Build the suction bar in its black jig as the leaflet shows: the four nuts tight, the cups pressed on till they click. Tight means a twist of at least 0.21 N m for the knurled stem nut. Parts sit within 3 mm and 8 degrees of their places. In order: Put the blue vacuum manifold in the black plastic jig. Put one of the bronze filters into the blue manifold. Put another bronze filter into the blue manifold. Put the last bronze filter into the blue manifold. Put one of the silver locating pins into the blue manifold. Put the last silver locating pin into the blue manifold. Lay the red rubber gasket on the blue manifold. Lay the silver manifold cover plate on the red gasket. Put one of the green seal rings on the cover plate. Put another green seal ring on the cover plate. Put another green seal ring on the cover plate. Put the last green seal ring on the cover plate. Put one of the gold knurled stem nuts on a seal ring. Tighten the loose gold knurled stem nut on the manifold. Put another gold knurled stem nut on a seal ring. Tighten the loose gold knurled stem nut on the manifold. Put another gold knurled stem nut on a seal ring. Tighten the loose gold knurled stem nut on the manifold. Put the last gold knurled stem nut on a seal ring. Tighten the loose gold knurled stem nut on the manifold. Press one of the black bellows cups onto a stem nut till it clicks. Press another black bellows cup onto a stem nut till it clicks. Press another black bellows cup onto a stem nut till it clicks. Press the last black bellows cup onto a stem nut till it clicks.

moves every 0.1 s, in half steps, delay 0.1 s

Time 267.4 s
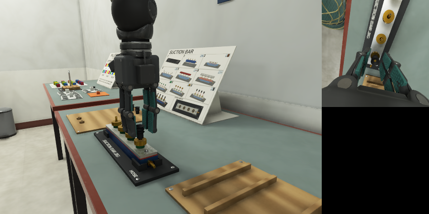C514 R488538362500600500585500552035e451387297

R496450530e485488491
R492448560
R490470584
R488492600e504508572
R485502605e508516577
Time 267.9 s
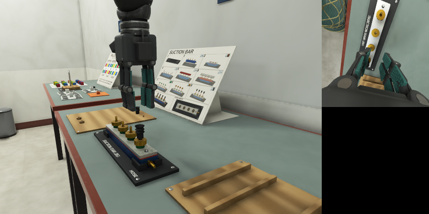C514 R486528380500600500585500552035e448384305

R486502603e503516578
R486500603e499518576
R486498606e499520576
R486500606e497524575
R487502604e496526574
